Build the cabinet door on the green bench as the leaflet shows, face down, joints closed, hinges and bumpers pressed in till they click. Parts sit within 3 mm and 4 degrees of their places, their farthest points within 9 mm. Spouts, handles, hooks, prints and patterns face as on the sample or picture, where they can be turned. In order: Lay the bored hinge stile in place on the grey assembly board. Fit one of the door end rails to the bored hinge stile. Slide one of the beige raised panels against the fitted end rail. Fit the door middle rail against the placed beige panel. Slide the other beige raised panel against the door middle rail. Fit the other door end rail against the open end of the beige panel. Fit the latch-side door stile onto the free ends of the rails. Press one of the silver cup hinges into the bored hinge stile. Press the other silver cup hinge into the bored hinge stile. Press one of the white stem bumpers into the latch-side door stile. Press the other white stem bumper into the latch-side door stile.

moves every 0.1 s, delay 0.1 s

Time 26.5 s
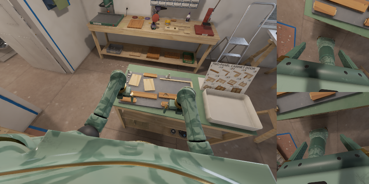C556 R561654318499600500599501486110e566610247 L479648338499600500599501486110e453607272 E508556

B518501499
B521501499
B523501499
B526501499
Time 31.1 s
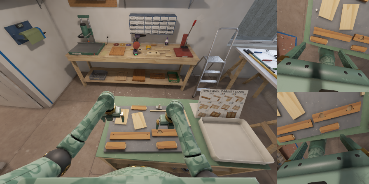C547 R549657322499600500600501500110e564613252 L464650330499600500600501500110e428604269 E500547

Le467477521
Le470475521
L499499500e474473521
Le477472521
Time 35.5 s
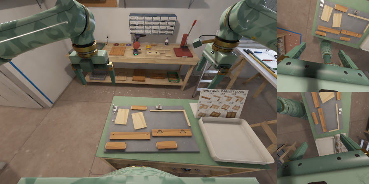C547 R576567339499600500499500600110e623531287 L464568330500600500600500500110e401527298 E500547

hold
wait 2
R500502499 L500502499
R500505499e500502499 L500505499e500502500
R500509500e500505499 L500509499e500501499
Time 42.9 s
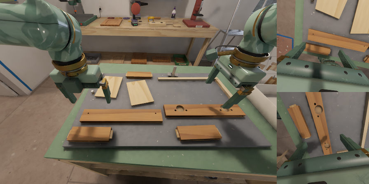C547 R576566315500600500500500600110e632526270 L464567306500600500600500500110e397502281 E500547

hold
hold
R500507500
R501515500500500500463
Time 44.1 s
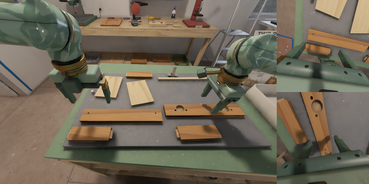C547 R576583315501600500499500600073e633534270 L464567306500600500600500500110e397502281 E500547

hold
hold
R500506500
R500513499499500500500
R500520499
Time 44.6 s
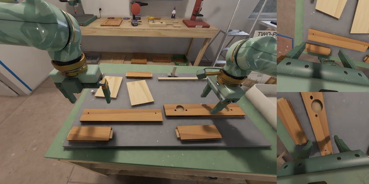C547 R576585315501600500499500600073e633535270 L464567306500600500600500500110e397502281 E500547

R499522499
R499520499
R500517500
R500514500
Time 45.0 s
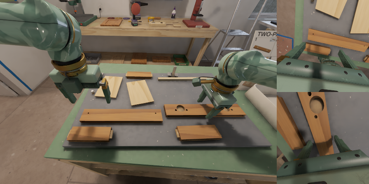C547 R576594315501600500499500600073e633539270 L464567306500600500600500500110e397502281 E500547

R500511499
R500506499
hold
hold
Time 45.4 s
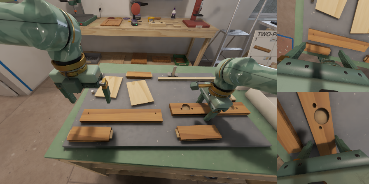C547 R576597315501600500499500600073e633540270 L464567306500600500600500500110e397502281 E500547

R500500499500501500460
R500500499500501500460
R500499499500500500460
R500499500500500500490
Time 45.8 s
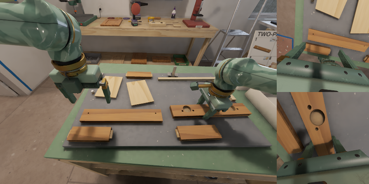C547 R576597315501600500499500600057e633540270 L464567306500600500600500500110e397502281 E500547

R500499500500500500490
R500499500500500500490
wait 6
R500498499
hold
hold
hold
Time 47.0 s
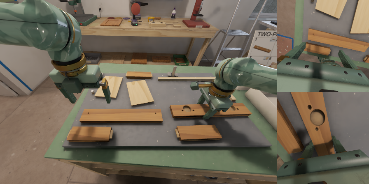C547 R576597315500600500499500600057e633540270 L464567306500600500600500500110e397502281 E500547

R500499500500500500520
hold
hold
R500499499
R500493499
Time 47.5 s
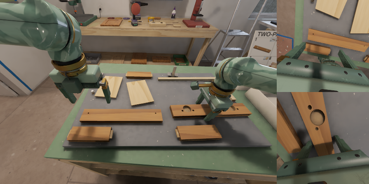C547 R576596315500600500499500600077e633540270 L464567306500600500600500500110e397502281 E500547

R500486499
R500475499
R500467499500500500496
R499470500
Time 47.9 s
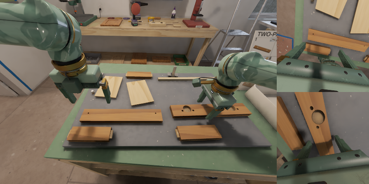C547 R576589315500600500499500600077e633536270 L464567306500600500600500500110e397502281 E500547

R499480500
hold
hold
hold
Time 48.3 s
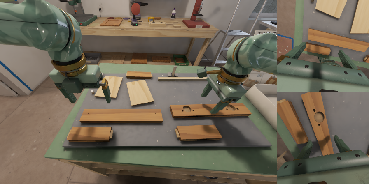C547 R576582315500600500499500600073e633534270 L464567306500600500600500500110e397502281 E500547

hold
hold
R500501499
hold
hold
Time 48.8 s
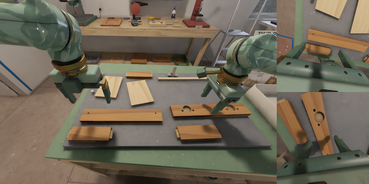C547 R576583315500600499499501600073e633534270 L464567306500600500600500500110e397502281 E500547

hold
R500506500500499500500
R500513499500498500500
R500519499500498500500
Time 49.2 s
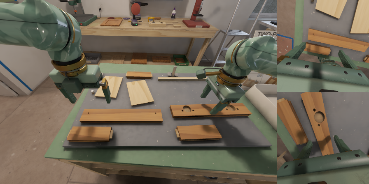C547 R576585315500600499498501600073e633535270 L464567306500600500600500500110e397502281 E500547

R499522499500498500500
R499521500
R500517500
R500513500
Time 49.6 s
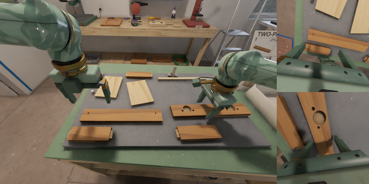C547 R576594315500600499496501600073e633539270 L464567306500600500600500500110e397502281 E500547

R500511499
R500507499
hold
hold
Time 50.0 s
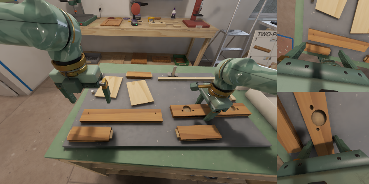C547 R576597315500600499496501600073e633541270 L464567306500600500600500500110e397502281 E500547

R500499500500500500460
R500499500500500500460
R500499499500500500460
R500499499500500500490
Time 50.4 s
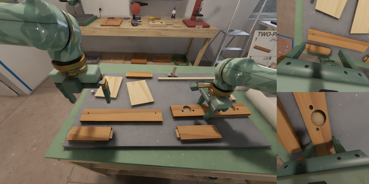C547 R576597315500600499496501600057e633541270 L464567306500600500600500500110e397502281 E500547

R500499500500500500490
R500499500500500500490
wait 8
R500491500
R499483502
R497474512
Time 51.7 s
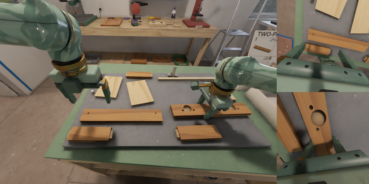C547 R576594315500600499496501600057e632540270 L464567306500600500600500500110e397502281 E500547

R494469525
R492476541
R489488552
R489496557501501499500
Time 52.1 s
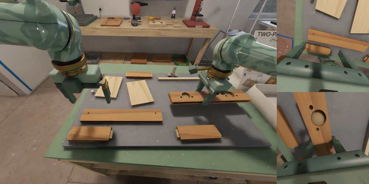C547 R573585331500600498496502600057e624536281 L464567306500600500600500500110e397502281 E500547

R488499558
R489501554
R490504547
R494508533501501500500
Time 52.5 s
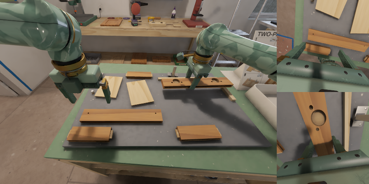C547 R568586353501600499497501600057e609537294 L464567306500600500600500500110e397502281 E500547

R497510518 L500499499
R499507507
R500504501
hold
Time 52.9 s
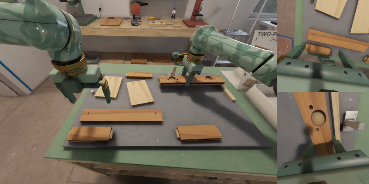C547 R567589358500600499498501600057e605539297 L464567306500600500600500500110e397502281 E500547

hold
hold
R499506499500501500500
R499514499500502500500
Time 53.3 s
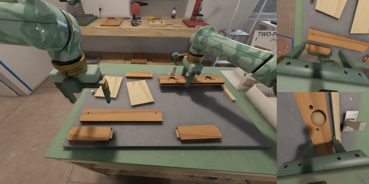C547 R567590358500600499498501600057e605540297 L464567306500600500600500500110e397502281 E500547

R499518499
R500517499500500500510
R500510499500500500506
R500503499
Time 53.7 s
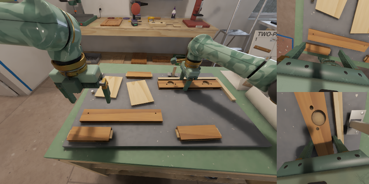C547 R567597358500600499499501600065e605544296 L464567306500600500600500500110e397502281 E500547

hold
hold
hold
R500491499 L492500503
R498481498 L483501508
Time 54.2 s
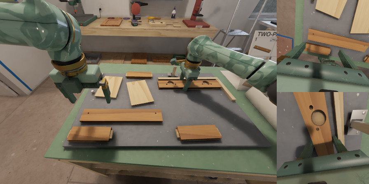C547 R567596358500600499499501600063e605543296 L463567307500600500600500500110e396503280 E500547

R489468493e501479500 L467503515
R478461485 L455504521
R464469474 L448504525
R452485466500500500503 L449504524
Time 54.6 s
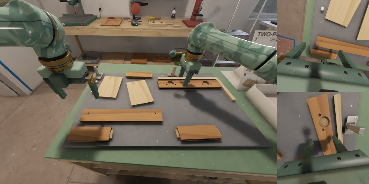C547 R559583352500600500499500600063e605534297 L447569315500600500600500500110e387510274 E500547

R447497462 L461503519
R446499461 L475502513
R446500461 L488500506
R445499461500500501500
